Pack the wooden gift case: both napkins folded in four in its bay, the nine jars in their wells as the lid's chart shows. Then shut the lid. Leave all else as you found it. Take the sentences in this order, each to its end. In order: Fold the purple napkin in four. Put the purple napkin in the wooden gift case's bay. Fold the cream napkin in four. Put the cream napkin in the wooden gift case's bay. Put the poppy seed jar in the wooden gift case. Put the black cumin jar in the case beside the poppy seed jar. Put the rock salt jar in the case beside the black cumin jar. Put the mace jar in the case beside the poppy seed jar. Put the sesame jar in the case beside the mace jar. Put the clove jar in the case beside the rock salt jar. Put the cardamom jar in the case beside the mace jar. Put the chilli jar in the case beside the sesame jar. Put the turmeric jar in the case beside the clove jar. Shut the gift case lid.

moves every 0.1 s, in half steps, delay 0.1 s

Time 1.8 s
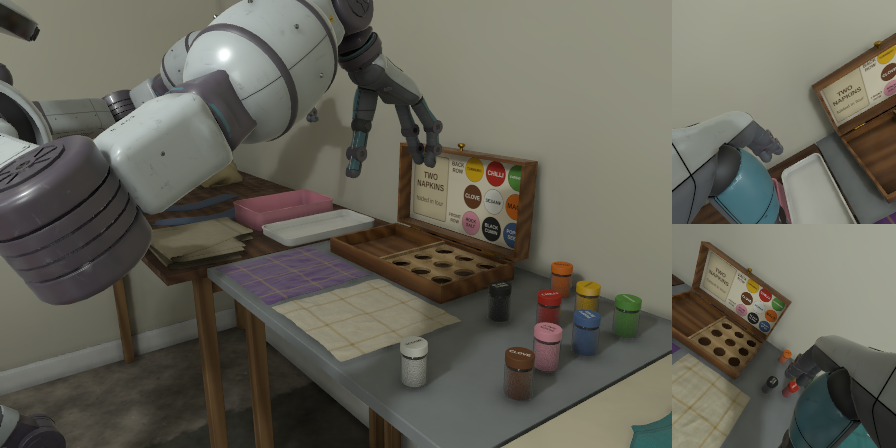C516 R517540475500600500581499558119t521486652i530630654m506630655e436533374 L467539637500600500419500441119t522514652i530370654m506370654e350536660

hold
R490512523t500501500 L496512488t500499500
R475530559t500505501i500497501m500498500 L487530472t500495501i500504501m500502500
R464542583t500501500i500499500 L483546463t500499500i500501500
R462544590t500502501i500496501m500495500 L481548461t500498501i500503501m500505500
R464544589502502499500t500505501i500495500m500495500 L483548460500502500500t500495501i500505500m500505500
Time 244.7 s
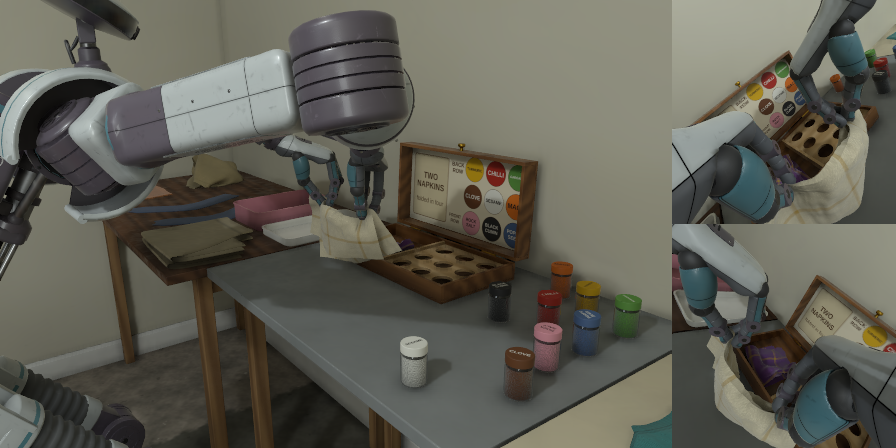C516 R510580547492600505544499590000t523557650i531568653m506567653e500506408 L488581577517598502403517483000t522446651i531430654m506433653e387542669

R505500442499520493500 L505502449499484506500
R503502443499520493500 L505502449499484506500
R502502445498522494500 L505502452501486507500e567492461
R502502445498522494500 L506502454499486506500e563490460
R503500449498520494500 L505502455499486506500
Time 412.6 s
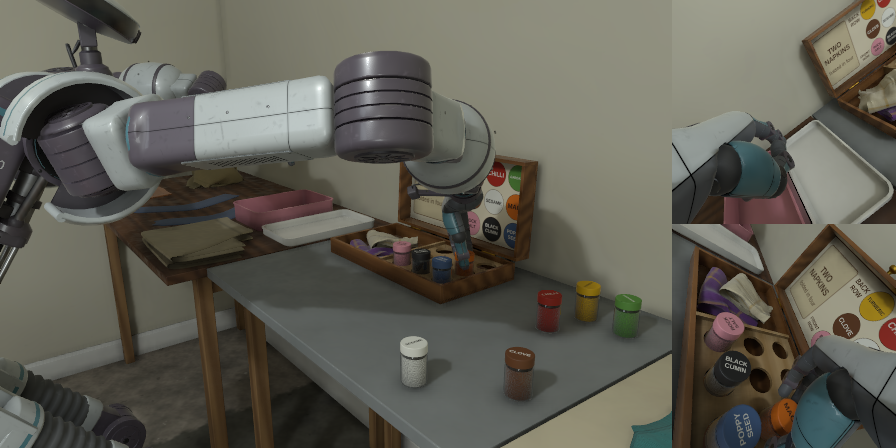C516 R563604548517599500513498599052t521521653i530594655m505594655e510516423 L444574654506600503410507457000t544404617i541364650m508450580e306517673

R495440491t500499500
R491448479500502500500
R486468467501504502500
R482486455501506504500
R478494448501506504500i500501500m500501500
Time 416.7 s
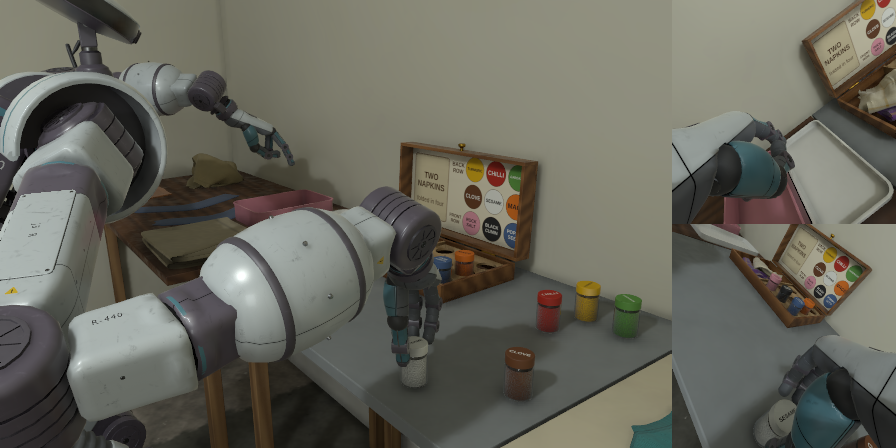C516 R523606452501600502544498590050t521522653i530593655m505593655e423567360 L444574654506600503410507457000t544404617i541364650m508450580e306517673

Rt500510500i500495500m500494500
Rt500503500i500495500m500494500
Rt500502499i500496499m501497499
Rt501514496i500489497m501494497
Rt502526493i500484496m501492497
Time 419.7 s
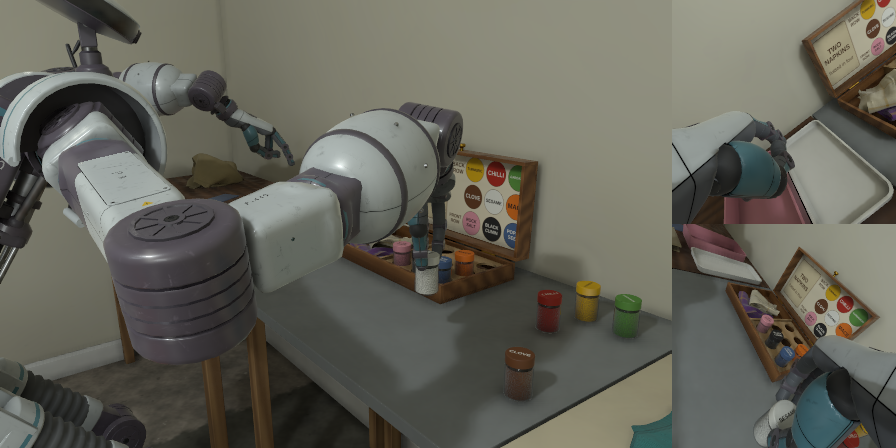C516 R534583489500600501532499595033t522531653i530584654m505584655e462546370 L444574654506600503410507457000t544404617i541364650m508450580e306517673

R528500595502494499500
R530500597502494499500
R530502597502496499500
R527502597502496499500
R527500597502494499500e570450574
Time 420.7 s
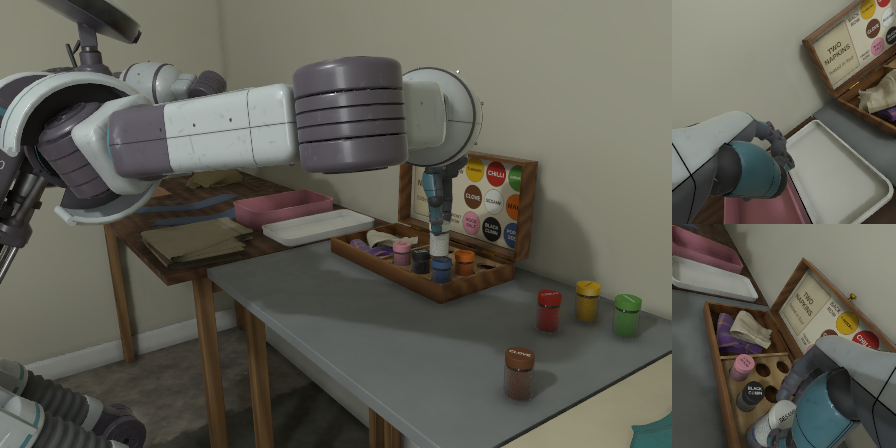C516 R548584540500600501521499598033t522531653i530584654m505584654e502515410 L444574654506600503410507457000t544404617i541364650m508450580e306517673

R520500569502496499500
R519498562502494499500
R516498554502494499500
R514500546500494500500t501513497i500492498m501495498
R511502535500494500500e517504537
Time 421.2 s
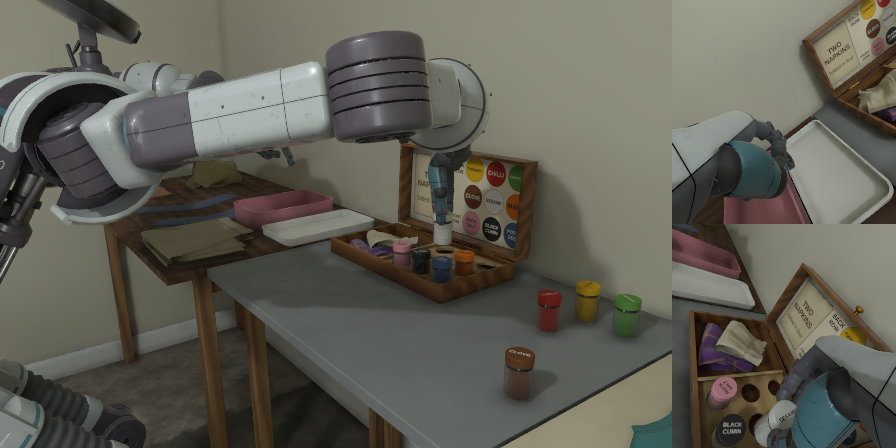C516 R553584555500600502517498599033t522531653i530584654m505584654e509511423 L444574654506600503410507457000t544404617i541364650m508450580e306517673

R509502526
R505510516502498499500t501515497m501494498
R503518513502498499500t501517496i499490497m501493498
R502534509t501520495i499488497m500492498
R503542507500498500500t502521495
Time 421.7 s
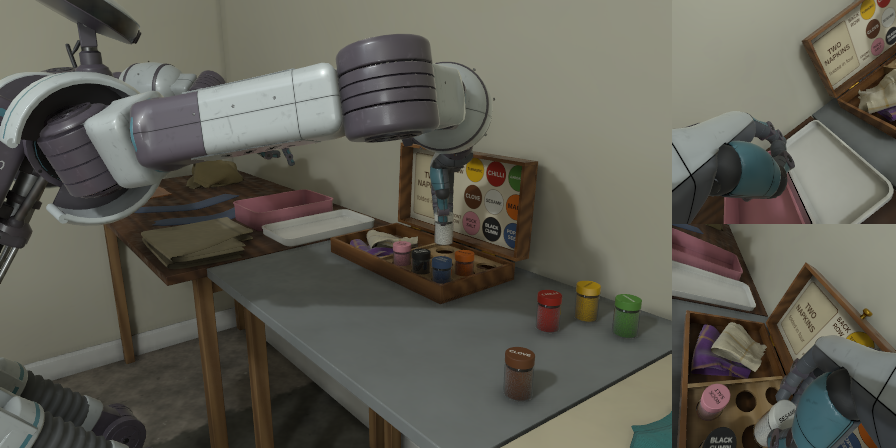C516 R554587561500600502514498599033t522530653i530583654m506585654e512511430 L444574654506600503410507457000t544404617i541364650m508450580e306517673

R504544505
R501540504
R498528501t501514497i500492498m501494498
R497518500t501513497
R500508500t501512497
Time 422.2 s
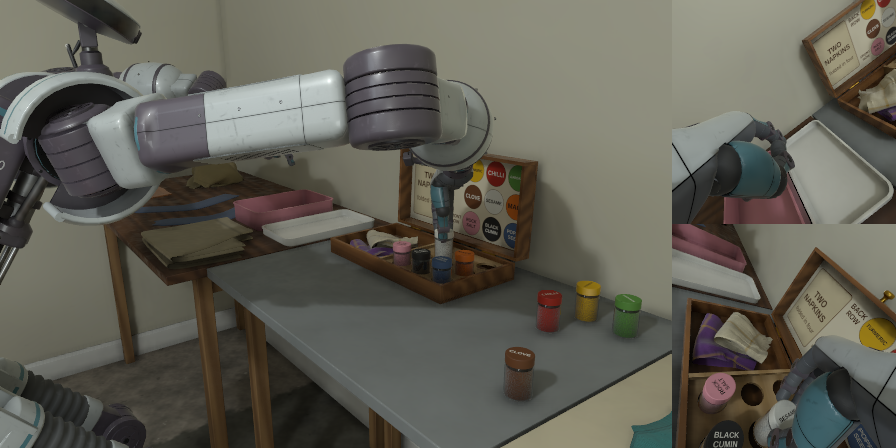C516 R555596562500600502513498599033t522531653i530584654m505585655e514514433 L444574654506600503410507457000t544404617i541364650m508450580e306517673

Rm500495498
hold
Rt501514497
R500500500
R499504498t501515497m501494498
R499508498
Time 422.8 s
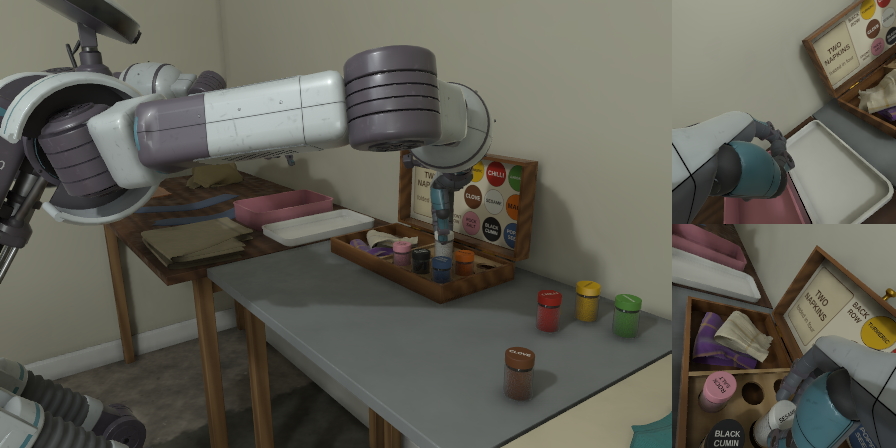C516 R555597562500600502513498599033t522530653i530583654m505584654e514515433 L444574654506600503410507457000t544404617i541364650m508450580e306517673

R500512500
R500516500
R500520500
R500522500
R500520500
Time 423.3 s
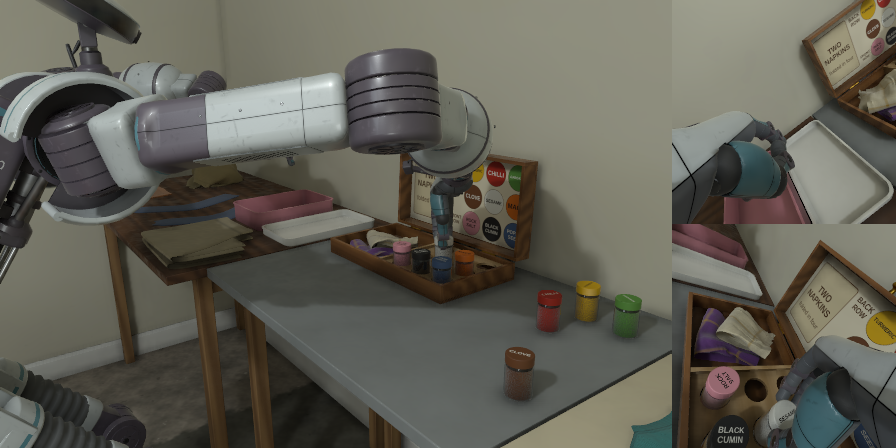C516 R555601562500600502513498599033t522530653i530583654m506584654e514516434 L444574654506600503410507457000t544404617i541364650m508450580e306517673

R499518498
R499514498
R500512500
hold
Rt501516496i499491498
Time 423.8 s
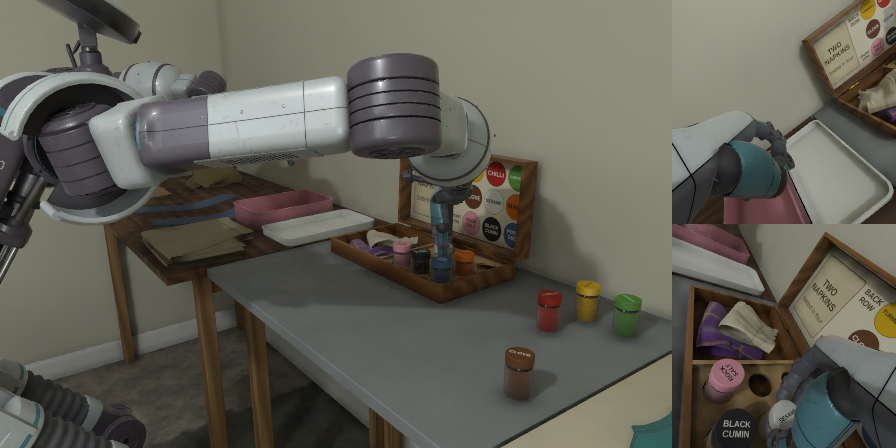C516 R555605562500600502513498599033t522530653i530583654m506584654e515517434 L444574654507600503410507457000t544404617i541364650m508450580e306517673

R500504500t502519496i499489498m500493498
Rt502521495i499488497m500492498
Rt501517496i499490497m500494498
Rt500505499i500497499m501498499
Rt500499500i500501500m501500500
Rm500501500
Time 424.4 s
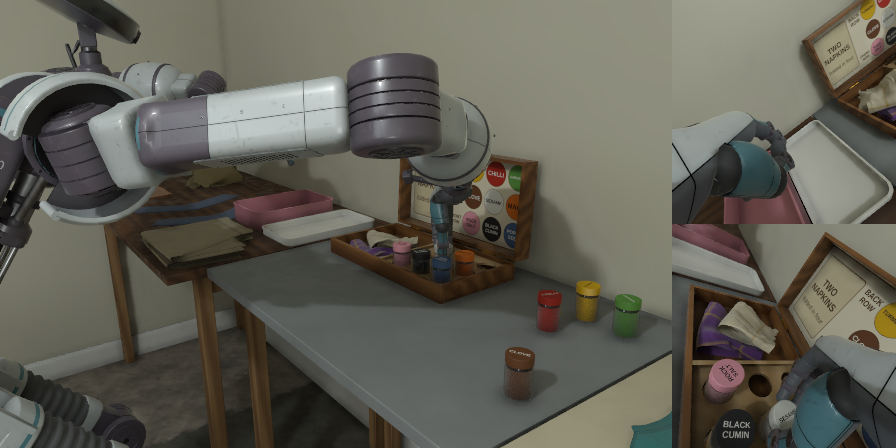C516 R555605562500600502513498599034t522530653i530584654m506585654e515517434 L444574654507600503410507457000t544404617i541364650m508450580e306517673

Rt500499500i500501500m500501500
Ri500501500m500501500
Rt500497500i500503500m500503500
Rt500493500i500508500m500508500
Rt500493500i500508500m500508500
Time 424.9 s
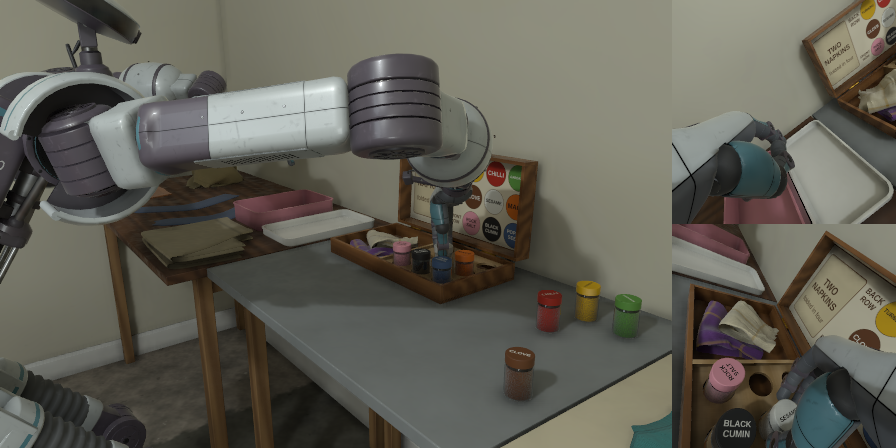C516 R555605562500600502513498599043t521525653i530589654m506590655e515517434 L444574654506600503410507457000t544404617i541364650m508450580e306517673

Rt500496500m500505500
hold
hold
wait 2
R500486500
R500470500i500501500
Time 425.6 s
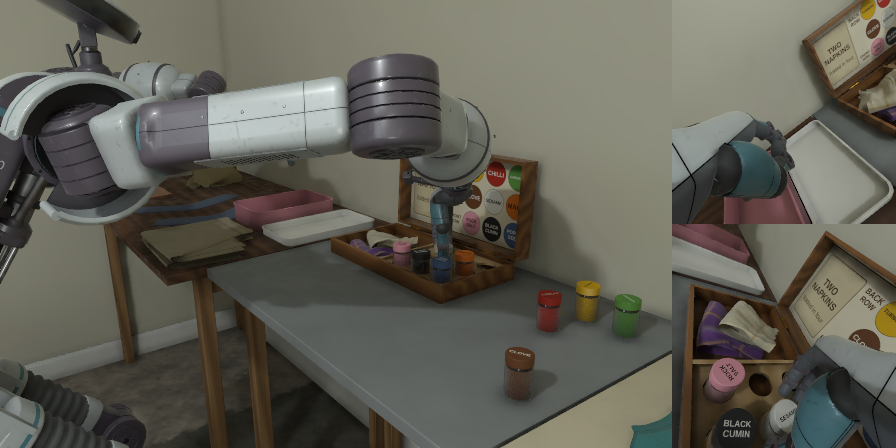C516 R555605562500600502513498599052t521521653i530594654m506595655e515517434 L444574654506600503410507457000t544404617i541364650m508450580e306517673

R500454497
R500448490t500499500m500501500
R500454477
R501470463500504500500
R504486451500506500500e481510451
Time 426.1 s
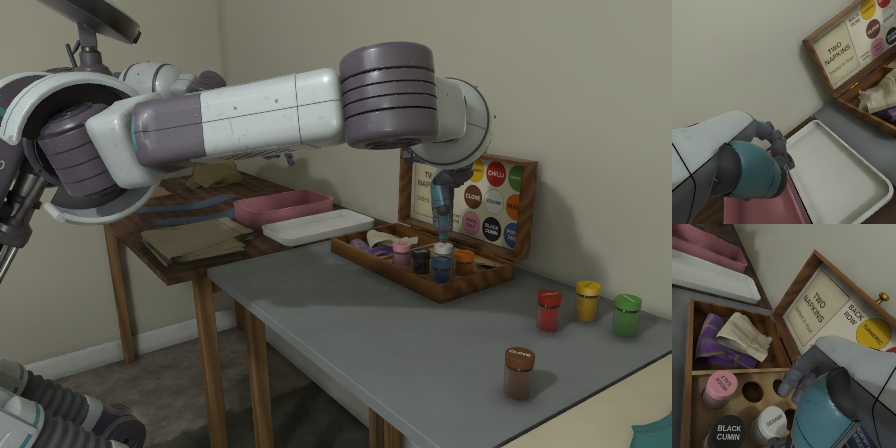C516 R555594559501600502513498599054t521521653i530595654m506595655e513514430 L444574655507600503410507457000t544404617i541364650m508450580e306517673

R503494443500506500500e478512448
R502500436498508501500e476514445
R503500431500508500500i500501500e472510443
R504500425500506500500e467514437
R504498419500506500500e464518436
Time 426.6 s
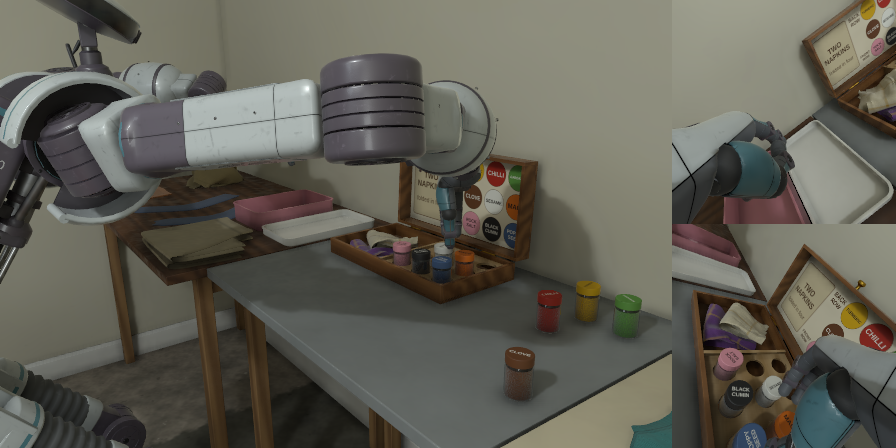C516 R556593540501600502520498598054t521521653i530596654m506595655e505517413 L444574654507600503410507457000t544404617i541364650m508450580e306517673

R503498415498508501500e459524430
R504500412498508501500t500499500m500501500
R503500408500506500500
R503504405500506500500
R504500404498506501500
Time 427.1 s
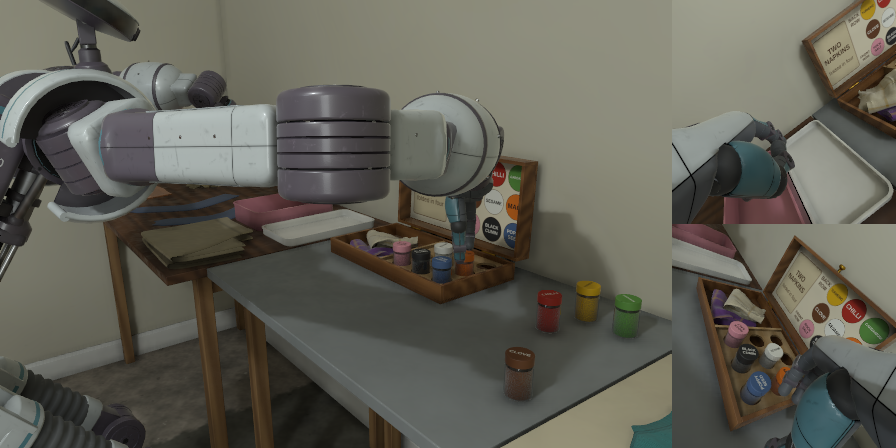C516 R556593519501600502526497597056t521520653i530596654m506596655e495522398 L444574654507600503410507457000t544404617i541364650m508450580e306516673

R504500404498508501500
R505500401498508501500
R505500401500508500500i500501500
R506500403500506500500
R504500404498506501500
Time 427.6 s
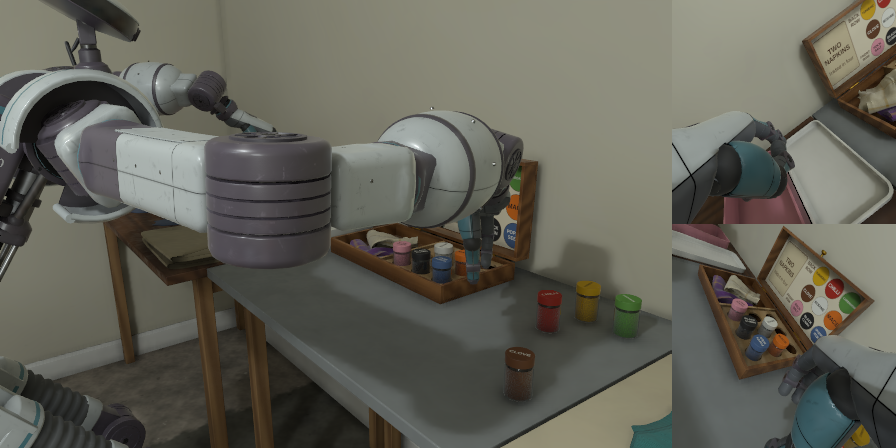C516 R558593493501600503533497595056t521520653i530596654m506596655e480531382 L444574654507600503410507457000t544404617i541364650m508450580e306516673

R504500407498508501500
R504500409498508501500
R504500412498506501500
R503500415500506500500t500499500m500501500
R504500419500508500500
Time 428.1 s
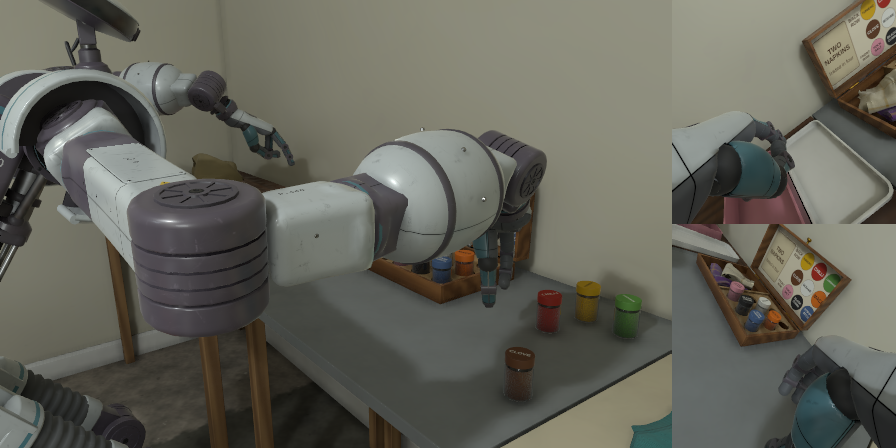C516 R559593467501600503539497592056t521520653i530597654m506597655e463543371 L444574654507600503410507457000t544404617i541364650m508450580e306516673

R504500425498508501500
R504500432497506500500
R504502438497506500500e470512485
R503502443500508500500
R501502450500508500500
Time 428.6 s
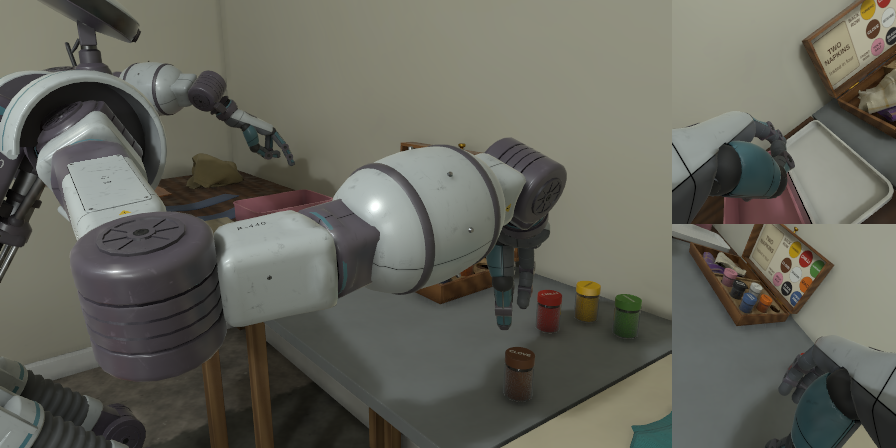C516 R559593449501600502545498589057t521519653i530597654m506597655e454549366 L444574654506600503410507457000t544404617i541364650m508450580e306517673

R501500460500508500500
R500504469498506501500
R502518477
R502534483
R500548490
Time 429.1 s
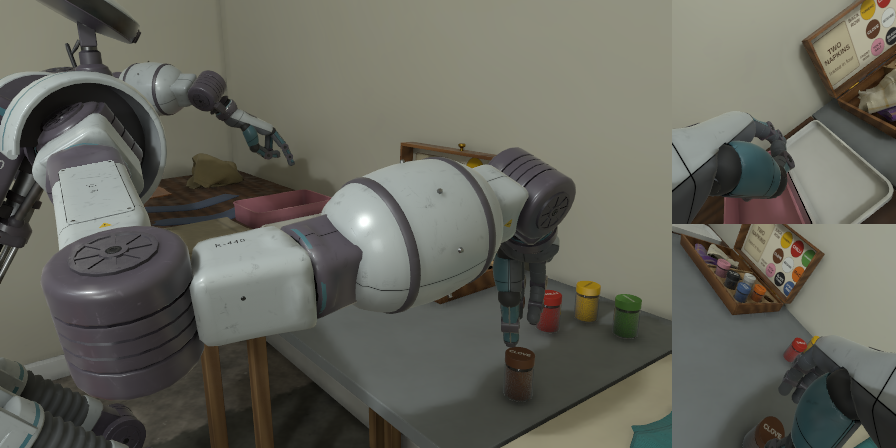C516 R560595442501600502549498587057t521519653i530597654m506597655e451551365 L444574654507600503410507457000t544404617i541364650m508450580e306517673

R499554496e492500496
R500544500
R500532500
R500516500
hold
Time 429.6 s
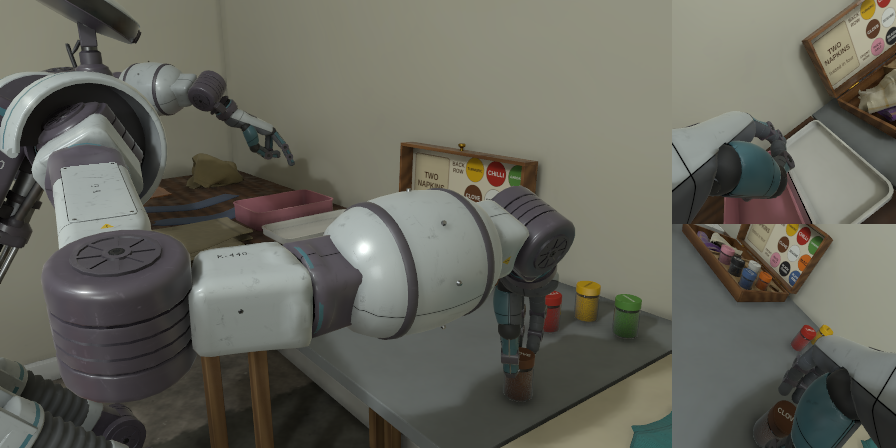C516 R560607441501600502549498587057t521519653i530597654m506597655e450551365 L444574654506600503410507457000t544404617i541364650m508450580e306517673

hold
hold
Rt500504500i500497500m500496500
Rt500507500i500493500m500493500
Rt500510500i500490500m500490500
Rt500511500i500489500m500490500
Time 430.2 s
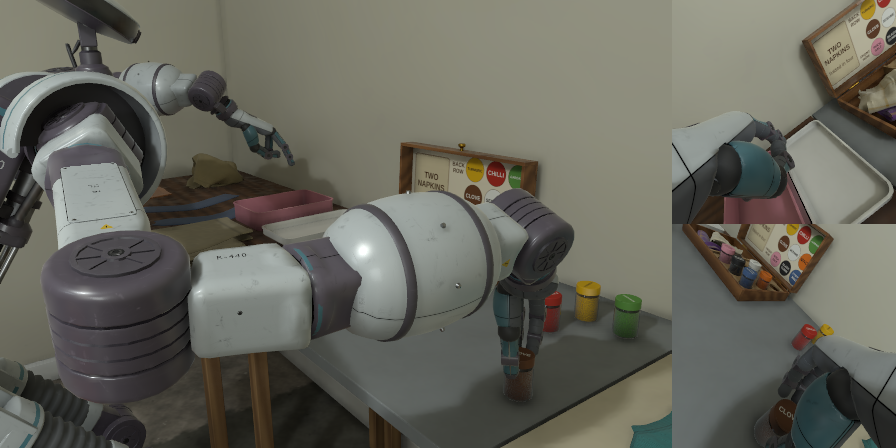C516 R560607441501600502549498587047t521524653i530592655m506592655e449551365 L444574654506600503410507457000t544404617i541364650m508450580e306517673

Rt500509500i500495500m500495500
Rt500497500i500496500m500499500
Rt501508498i499494498m500496498
Rt502519495i499487496m501492497
Rt503529492i499484495m501490497
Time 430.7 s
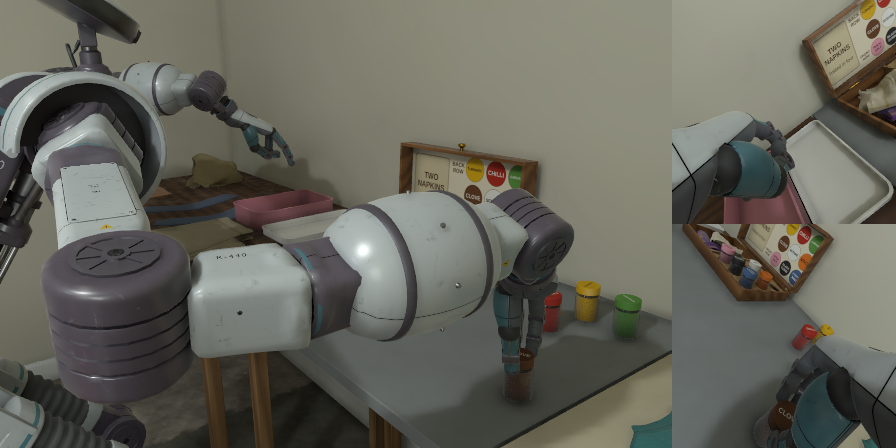C516 R560607441501600502549498587035t521529653i530583654m506585654e449551365 L444574654506600503410507457000t544404617i541364650m508450580e306517673

Ri500484495
Rt502529492i500482495m500490497
Rt502528492i500483495
Rt502526493i499484496
Rt502524493i499485496m501491497
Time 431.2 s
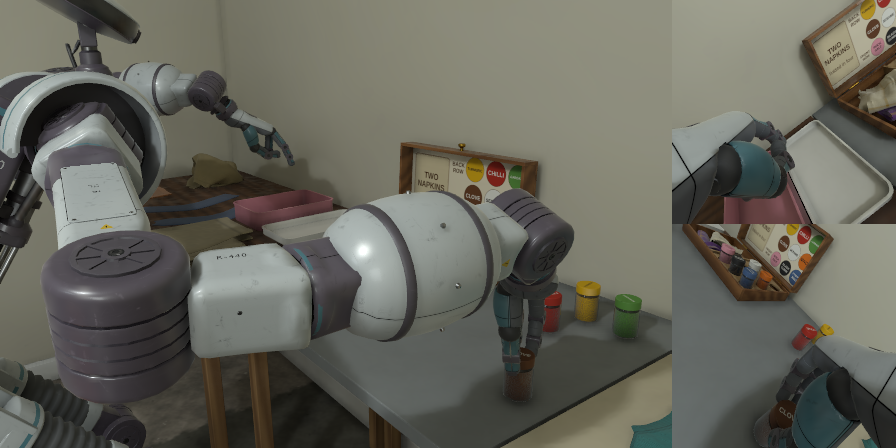C516 R560607441501600502549498587032t521531653i530583654m505585654e449551365 L444574654506600503410507457000t544404617i541364650m508450580e306517673

Rt502523493i499486496
R500494500t502521495i500487497m500492498
R500484500m500492498
R500468503t502520495
R499450506t502519495i499488496
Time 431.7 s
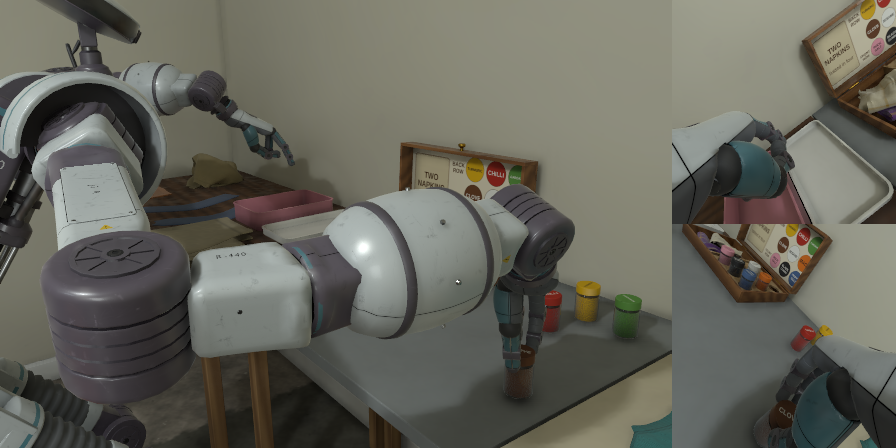C516 R560603441501600502549498587033t521531653i530583655m505585655e449551365 L444574654506600503410507457000t544404617i541364650m508450580e306517673

R500432510500498500500t502518496i499489497
R500418513m500493498e514488504
R501420517500496500500e517484505
R498438520e518488506
R498462523500496500500e515492506
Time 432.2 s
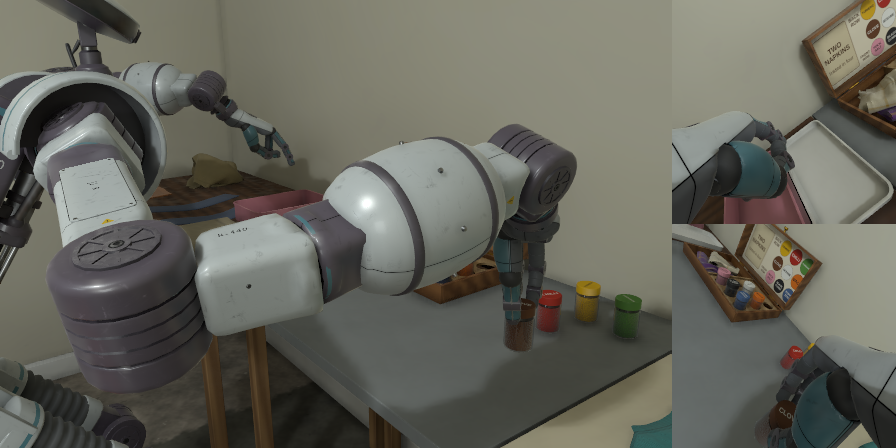C516 R560586444501600502547498588033t521530653i530583654m505585655e452550366 L444574654506600503410507457000t544404617i541364650m508450580e306517673

R499482527500496500500e515490506
R496496534500494500500
R496502542500494500500
R496500552500494500500
R493500562500494500500
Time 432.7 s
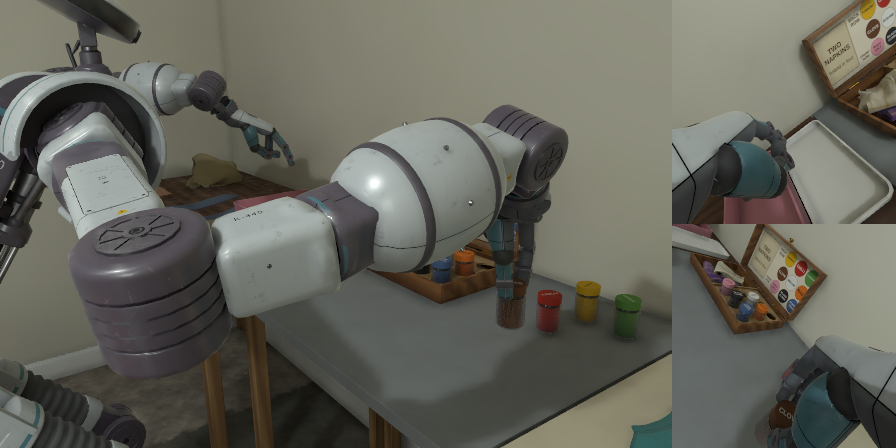C516 R559583454501600502542498591033t521530653i530583654m505585655e457547368 L444574654506600503410507457000t544404617i541364650m508450580e306517673

R493500568500494500500t501517496i500490498
R491500574500494500500
R491500582501494502500
R491500587503494500500
R492500592502494499500t501516496m501494498
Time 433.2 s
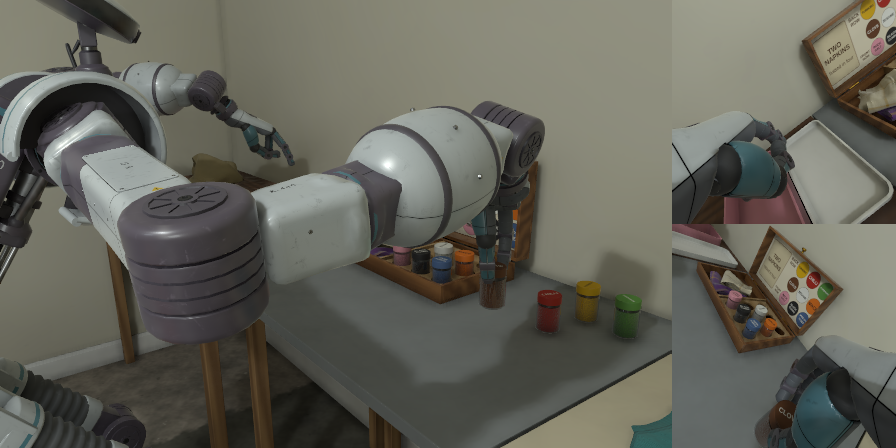C516 R556583474500600502537498593033t521530653i530583655m505585655e467541373 L444574654506600503410507457000t544404617i541364650m508450580e306517673

R492500594
R490500598500494500500
R489500601
R489500604502494499500
R489500604502494499500
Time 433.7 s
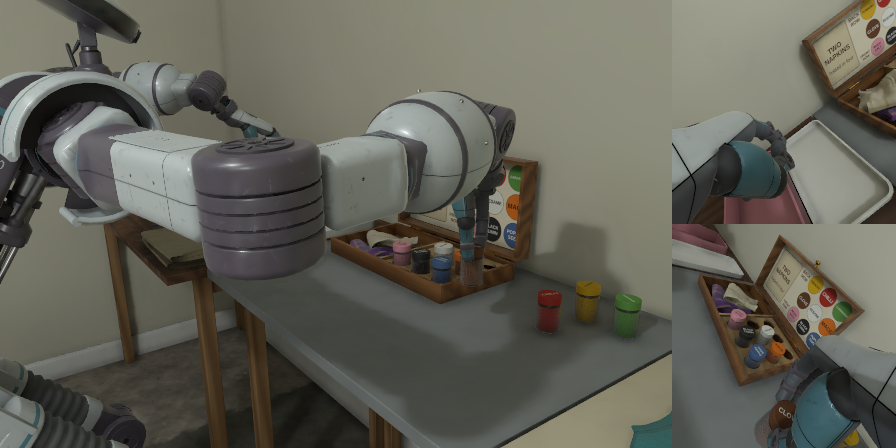C516 R554583501501600501533499594033t521530653i530583655m506585655e481530383 L444574654506600503410507457000t544404617i541364650m508450580e306517673

R488502605502494499500e559462557
R488500605502494499500e559466563
R489502604501494502500e557466567
R491498603503494500500e555464571
R488502600502494499500e552470574
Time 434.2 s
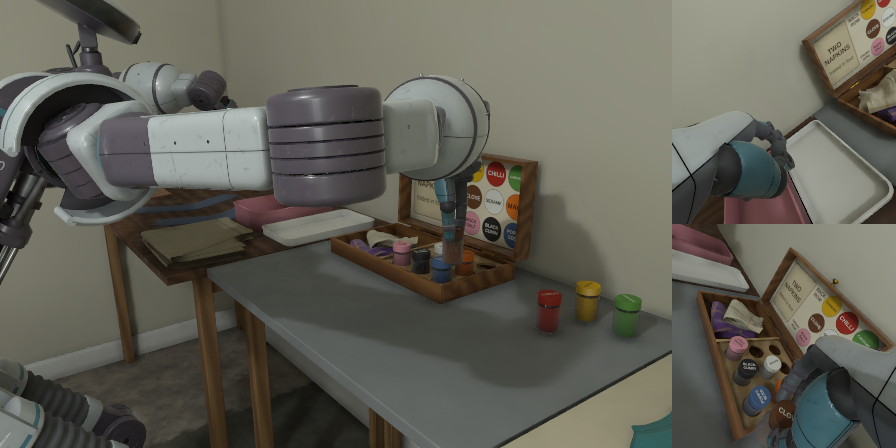C516 R551583528500600502527498596033t521530653i530583655m506585655e497520400 L444574654506600503410507457000t544404617i541364650m508450580e306517673

R490500598502494499500e547472570
R490502593500494500500e544472573
R492498589502494499500e538478569
R491500584502494499500
R492500579
